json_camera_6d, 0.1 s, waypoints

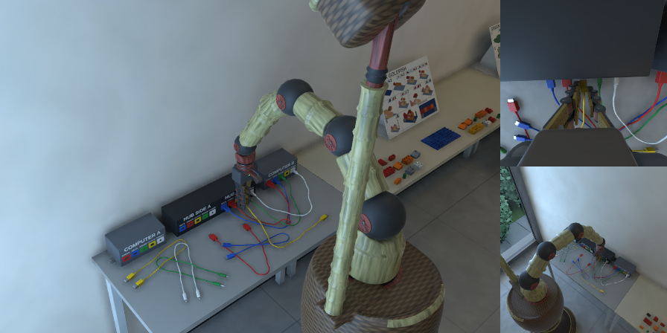R -24 138 2083, -3 79 61, 76 -39 53, 14. Base. Camera 1423, 3 -79 -61
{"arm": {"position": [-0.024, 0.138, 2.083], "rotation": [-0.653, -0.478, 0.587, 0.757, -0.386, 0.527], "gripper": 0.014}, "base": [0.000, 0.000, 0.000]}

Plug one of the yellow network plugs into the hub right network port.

{"arm": {"position": [-0.033, 0.129, 2.092], "rotation": [-0.646, -0.483, 0.591, 0.763, -0.382, 0.522], "gripper": 0.009}, "base": [0.000, 0.000, 0.000]}
